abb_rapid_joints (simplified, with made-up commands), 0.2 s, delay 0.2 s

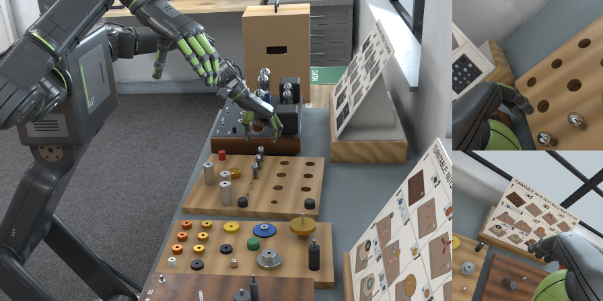R joints 130 65 -84 106 -93 104 -128, 422 -338 453, 0 0 -100, 97 -26 0, 96, tips 15 -12 123, 21 106 124, 4 106 125, -13 107 122, -28 104 102. L joints 79 51 -95 114 43 -64 71, 501 180 92, 0 -1 -100, -100 7 -1, 54, tips 15 -13 124, 24 -81 126, 7 -81 125, -10 -40 66, -21 -39 59. Torso joints 441. Base. Camera 650 -1253 735, -16 89 -42, 99 14 -7
T_ROB_R: MoveAbsJ [130.0,65.4,-84.4,106.0,-92.8,104.2,-128.3], v10, fine, tool0;
T_ROB_R: g_MoveTo 96.0;
T_ROB_R: Set_thumb [15.0,-12.0,123.1];
T_ROB_R: Set_index [21.1,105.6,124.2];
T_ROB_R: Set_middle [4.0,106.3,125.3];
T_ROB_R: Set_ring [-12.5,106.7,121.6];
T_ROB_R: Set_little [-28.1,104.4,102.2];
T_ROB_L: MoveAbsJ [79.1,51.4,-94.6,113.8,43.1,-64.1,70.8], v10, fine, tool0;
T_ROB_L: g_MoveTo 54.0;
T_ROB_L: Set_thumb [15.3,-12.5,124.0];
T_ROB_L: Set_index [23.6,-81.4,125.6];
T_ROB_L: Set_middle [6.6,-81.5,125.0];
T_ROB_L: Set_ring [-10.1,-40.0,66.0];
T_ROB_L: Set_little [-21.1,-39.5,59.1];
Set_torso [440.8];
Set_base [0.0,0.0,0.0];

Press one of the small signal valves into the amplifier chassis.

T_ROB_L: MoveAbsJ [75.7,48.9,-94.4,113.5,37.4,-69.6,80.9], v80, fine, tool0;
T_ROB_L: g_MoveTo 37.2;
T_ROB_L: Set_thumb [15.4,-19.0,124.0];
T_ROB_L: Set_index [23.6,-71.4,125.1];
T_ROB_L: Set_middle [6.6,-71.6,125.1];
T_ROB_L: Set_ring [-10.1,-39.9,66.0];
T_ROB_L: Set_little [-20.8,-39.5,59.2];
Set_base [-0.1,0.1,0.0];
